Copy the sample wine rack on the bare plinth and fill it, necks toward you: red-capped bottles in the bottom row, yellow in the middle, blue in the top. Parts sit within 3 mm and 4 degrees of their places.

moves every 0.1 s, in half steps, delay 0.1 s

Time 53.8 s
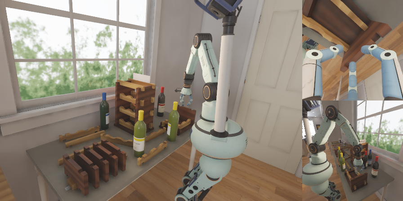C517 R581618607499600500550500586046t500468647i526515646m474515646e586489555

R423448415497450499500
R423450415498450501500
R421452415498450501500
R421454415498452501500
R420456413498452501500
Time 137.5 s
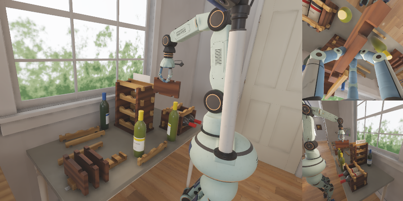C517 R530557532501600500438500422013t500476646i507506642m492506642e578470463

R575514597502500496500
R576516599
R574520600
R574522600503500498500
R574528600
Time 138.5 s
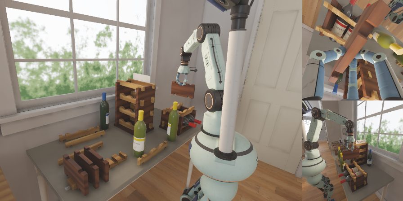C517 R569572585503600501438502422014t500476646i507506642m492506642e576482500

R559562590
R556568585503504501500
R552570578501506502500
R547570570501506502500
R531558547503504501500
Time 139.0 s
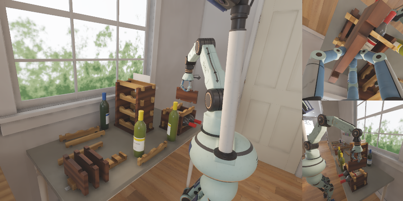C517 R584590608502600501435502424014t500476646i507506642m492506642e582499523

R516540523503502501500
R504518507
R501506502
hold
hold
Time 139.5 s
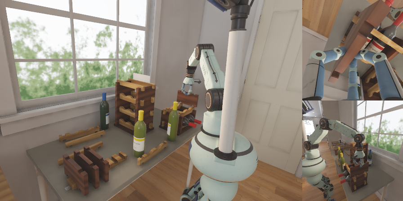C517 R587598613502600502434502425014t500476646i507506642m492506642e584507530

hold
R502502499
R502508499498500501500
R502510499
R501510502
R500510500
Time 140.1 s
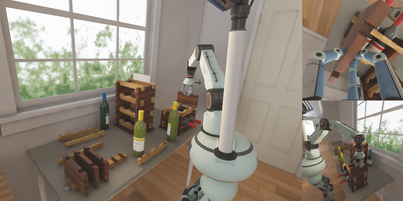C517 R588599613501600501434501425014t500476646i507506642m492506642e585507530

R500510500
R500508500
R500508500
R499510498
R499510498
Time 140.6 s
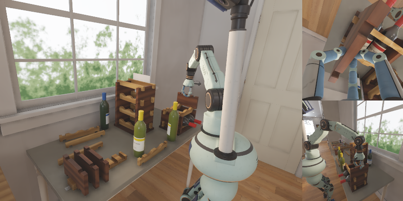C517 R588602613501600501434501425014t500476646i507506642m492506642e585509531

R500514500
R499518503
R501498502
hold
hold
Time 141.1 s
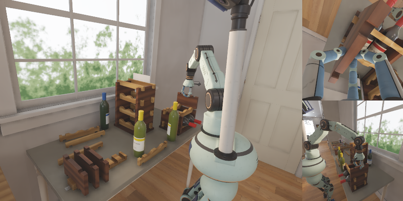C517 R588602613501600501434502425014t500476646i508506642m492506642e584509531

R499500498
hold
hold
hold
R502498499
R499498498
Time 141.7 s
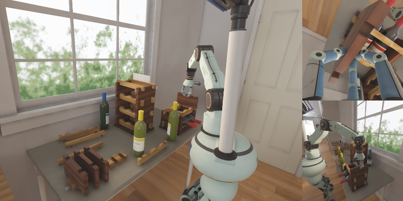C517 R588602613501600501434502425014t500476646i508506642m492506642e585509531

R497498495
R493498492
R492500491
R497502495
R499504498
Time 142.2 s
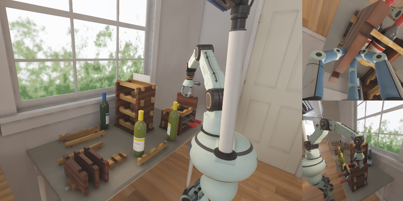C517 R587602612501600501434502425014t500476646i508506642m492506642e584507530

R499506498
R499508498
R500506500
R500506500
R499506498
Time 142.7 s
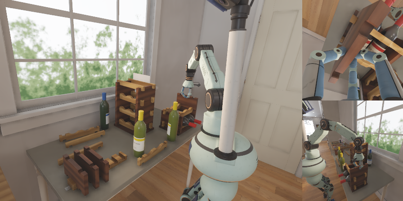C517 R587604611501600501434502425014t500476646i508506642m492506642e584508531

R499506498
hold
hold
R500504500497500502500
R500504500494500506500
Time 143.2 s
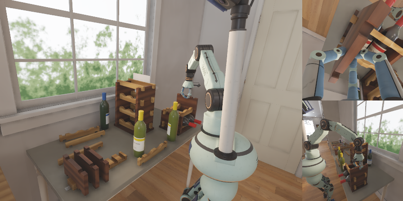C517 R587605611501600501434502425014t500476646i508506642m492506642e584508531

R500506500491500508500
R499506498489500509500
R499508498489500509500
hold
R499508498
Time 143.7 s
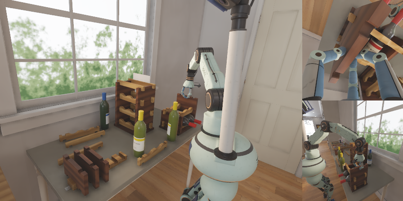C517 R587605612495600495434493425014t500476645i508506642m492506642e586512534

hold
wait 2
R499508498495500503500
R499508498493500504500
R499508498491500505500
R498508497492500507500
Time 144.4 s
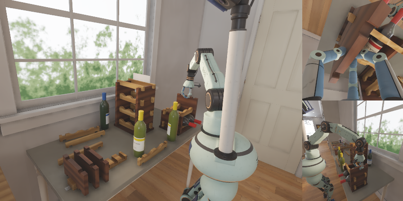C517 R587605612494600493434491425014t500476645i508507642m492506642e586513535

hold
hold
R500498500500500500500
hold
hold
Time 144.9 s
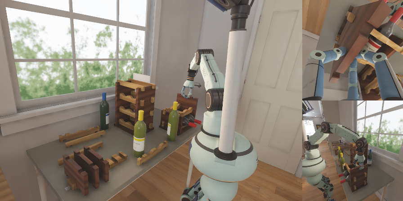C517 R587605612492599492434489425014t500476645i508507643m491507643e587514535

hold
hold
R500498500500500500500
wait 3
R499500498t500515494i499493498m501494498
Rt500504499i500498500m500498500
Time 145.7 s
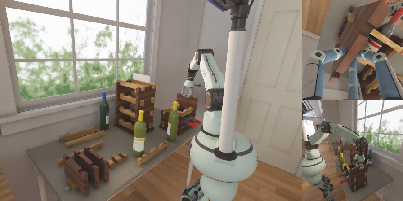C517 R587605612493599492434489425014t500476645i508507643m491507643e587514535

Rt500498500i502500500m498500500
R500500500t500496500i504501500m496501500
hold
hold
R499494498498500501500t500494500i511506501m490506501
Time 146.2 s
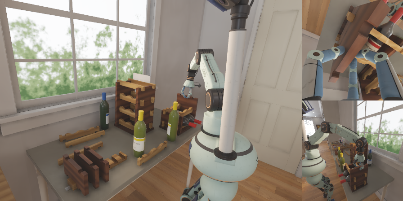C517 R587604612493599492434489425021t500472646i511508643m489508643e587514535

R492472491497500502500t500492501i513506503m487506503
R478454476t500493501i512506503m488506503
R454448446i508503502m492503502
R434450421i505502501
R424464408501500497500t500502500m497501501
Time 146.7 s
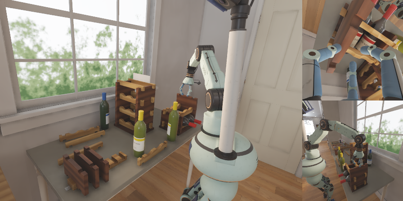C517 R582596606492599490434487426047t500463647i524515646m475515646e584506529

R419476404t500505500
R417484405
R417486405
R419486404500500500500
R419488404
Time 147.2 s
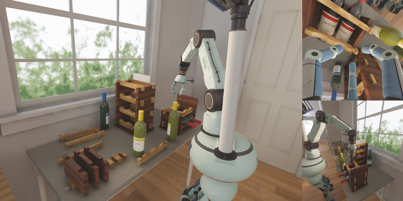C517 R560589580493599492434489425047t500468647i527516646m473516647e574487509

R417488405499500498500
R415488406499500498500
R414488407500498500500
R412488408500498500500
R411490411500500500500
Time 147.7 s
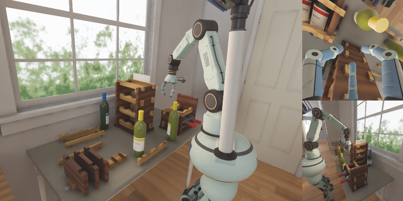C517 R537586553494600493434491425047t500468647i527516646m473516647e568478490

R411490411
R407490411500500500500
R405492412
R406496417500500500500
R406500417500500500500
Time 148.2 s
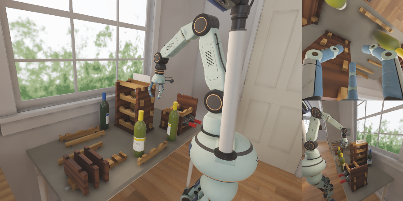C517 R512584529496600494434493425047t500468647i527516646m473516647e564475477

R406508414
R409518410500500500500
R412526408
R415534409500500500500
R419538409
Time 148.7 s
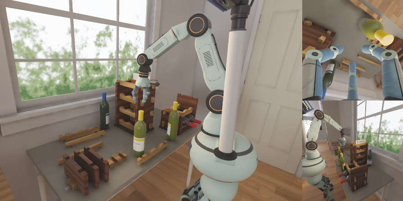C517 R487587504497600496434495425047t500468647i527516646m473516647e554478473

R421544408500500500500
R424548408
R426552409
R428554408500500500500
R428556408
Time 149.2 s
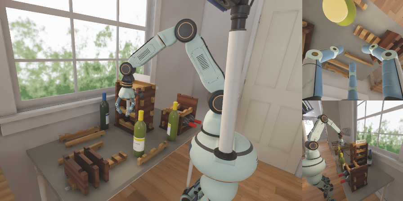C517 R467599479498600497434496425047t500468647i527516646m473516647e537486468

R428556408
R428556408501500502500
R428556408
R431558409500500500500
R433560412500500500500
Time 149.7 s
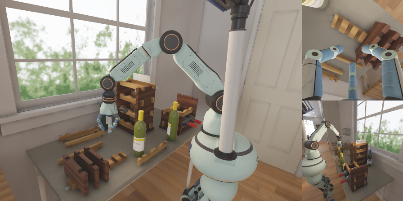C517 R447613454499600498434498425047t500468647i527516646m473516647e519501457

R439560422
R459556448
R480546475
R490526492
R497508499
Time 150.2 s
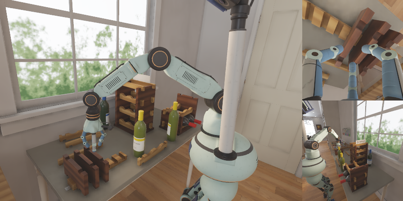C517 R435628436500600498434499425047t500468647i527516646m473516647e507518448

R501502502500500500500
hold
hold
R499520503503500501500
R500540504
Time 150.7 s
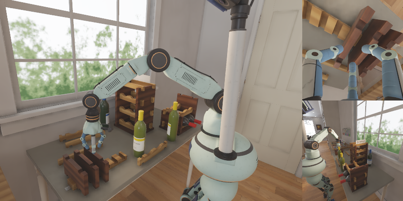C517 R434629437499600499434499425047t500468647i527516646m473516647e506519448

R499546503502500499500
R501544502502500499500t500505500i496498500m505497500
R500540500
R500532500t500505500i496498500
R500518500t500504499i494496498m506497498
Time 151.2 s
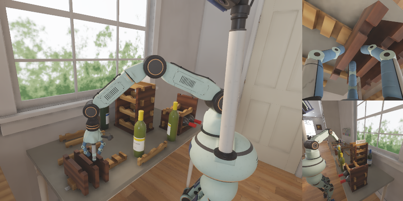C517 R435641437500600500434500425039t500473646i524514646m477513647e503526447

Rt500501500i500499500m501499500
Ri500500501m499500500
Rt500504501i498499501m503498501
hold
Rt500501500i496497500m504498500
Ri496497500m501500500
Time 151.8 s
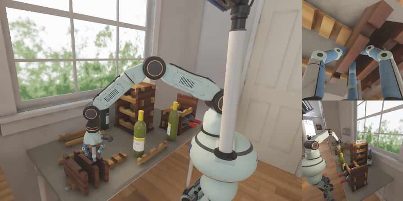C517 R435643437500600500434500425030t500477647i520512647m480511647e503527447

Rt500499499i496497500
Ri495497500
Ri495497500
Ri495497500
Ri494497499
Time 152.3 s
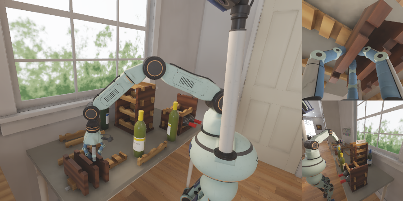C517 R435643437500600500434500425027t500475647i515509647m482511647e503527447

Ri494496499
Ri494496499
Rt500501500i494495499
Ri494495499
Ri497497498m502499499
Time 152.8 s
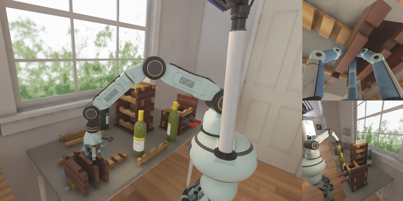C517 R435643437500600500434500425024t500474647i509507648m482511647e503527447

Rt500509497i490492493m511494495
Rt500517493i482487486m519489490
Rt500521490i477484481m522487486
Ri481484483m514490490
Rt500521490m513491491
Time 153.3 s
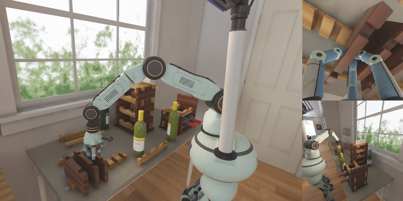C517 R435643437500600500434500425012t500476646i503506645m492506643e503527447

Ri482484484m515490490
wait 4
R499496498
hold
R500498500i483483485
hold
hold
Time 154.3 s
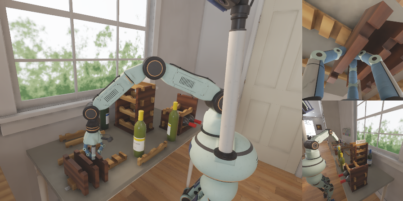C517 R434643437500600500434500425012t500476646i503506645m492506643e503527447

R500468500
R503434501
R517408513
R530394526
R542386538503498501500
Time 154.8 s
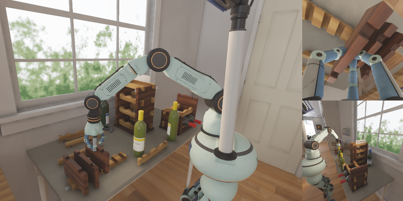C517 R437627439499600500434500425011t500476646i503506645m492506643e507518448

R549392543
R554394547502498499500i483482485
R559398551502498499500
R561398552
R563400553503500498500
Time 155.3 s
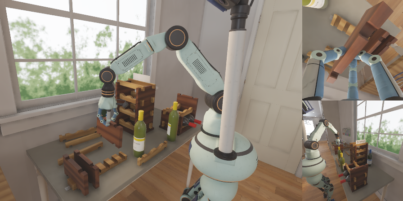C517 R451599451498600502436500423011t500476646i503506645m492506643e525494455

R564404555503500498500
R565406557
R566408559502500499500
R568410562i484481485
R570418565502500499500
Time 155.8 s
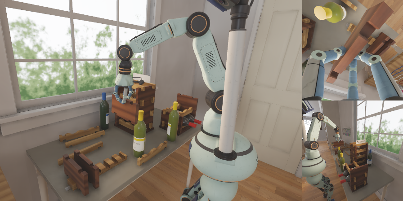C517 R469573467497600503436501423011t500476646i503506646m492506643e548478460

R573424571
R578436575
R582448579503502498500
R587462586
R589476589
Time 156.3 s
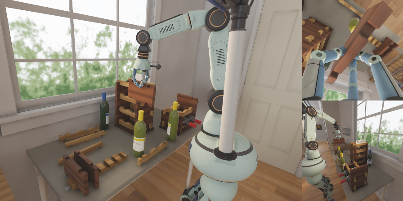C517 R490556487497600504435501424011t500476646i503506646m492506643e571471461

R589490589
R590498591
R590502591501502497500
R589504593
R586508593i485480485
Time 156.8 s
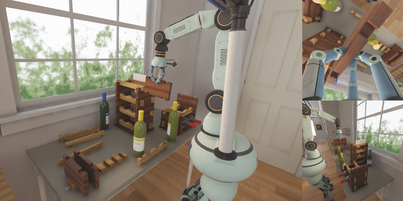C517 R515554512497600504435501424011t500476646i503506646m492506643e582469458

R586510593
R584514592502502496500
R584516592
R583522595
R576530595501500497500
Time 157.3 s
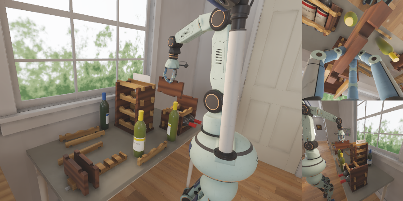C517 R538558537498600504434502425011t500476646i503506646m492506643e579469461

R559550590500500496500
R540574586
R521594578501498497500
R507604570501496497500
R502604562501496497500
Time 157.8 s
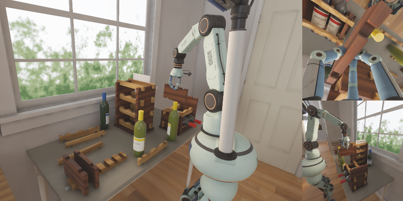C517 R550577560500600502435502424011t500476646i503506646m492506643e573474482

R501598553501496497500
R502574534
R500548516
R500524507
Rt499521490i485479484
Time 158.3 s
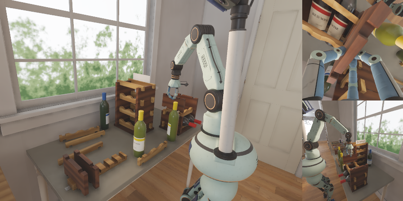C517 R550597570501600502437502423011t500476646i503506646m492506643e568483501

hold
hold
R500500500
R500506500499500498500
R500510500498502497500
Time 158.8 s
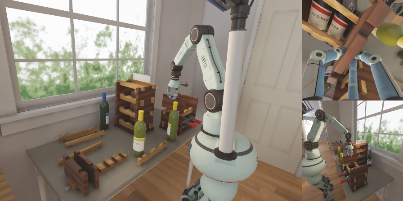C517 R550598570501600502437503423011t500475646i503505646m492506643e568484501

R499510503
R500508500
R502510499
R500510500
R500510500t499521490i486479485
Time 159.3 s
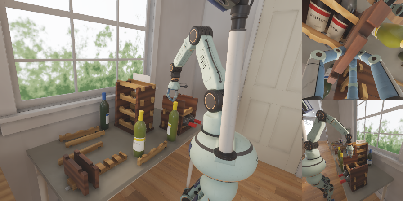C517 R550601570503600501436503423011t500475646i503505646m492506643e567485503

R500508500
R500508500
R500510500
R500510500
R498510501
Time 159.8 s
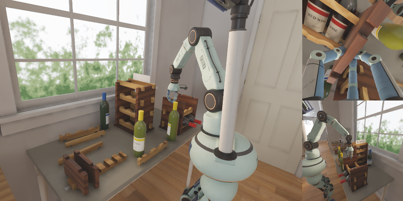C517 R550604570503600501436503423011t500475646i504505646m493505642e566487505

R498510501
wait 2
R500504500t499518492i487484488m511493492
Rt500507497i495494496m504497497
Rt500499500i501500500m499500500
Rt500497500i503501500m498501500
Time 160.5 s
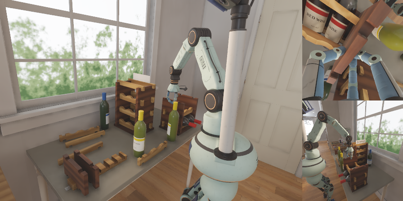C517 R550606570503600501436503423012t500474646i504505646m492506643e566487506

Rt500496500i504502500m496502500
Rt500493500i518508500m490505502
Ri522509500m489506503
Rt500501500i515506501m490505503
R500496500t500499500i510505501m489506502
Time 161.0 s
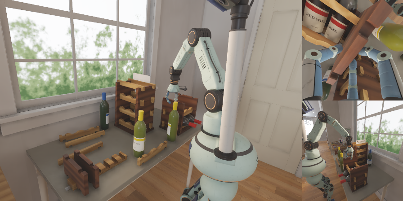C517 R550606570503600501436503423038t500466647i522513646m482511645e566487506

R501476497t500496500i508505500m488507501
R499450491i507504500m490505501
R501434467
R502426438498502501500
R502434415497504502500
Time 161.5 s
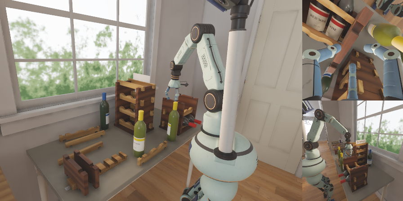C517 R550595565503600501436503423057t500463647i531519646m469518647e568483499

R500446404
R497470402498502501500
R496492404497502502500
R496516432497502502500
R500530465
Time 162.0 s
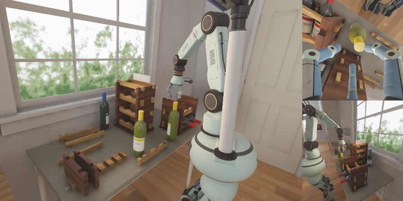C517 R550585540501600501434501425058t500463647i532519646m468518647e574472475

R500524488
hold
R501502497
hold
R500502500t500505500i496498500m504498500
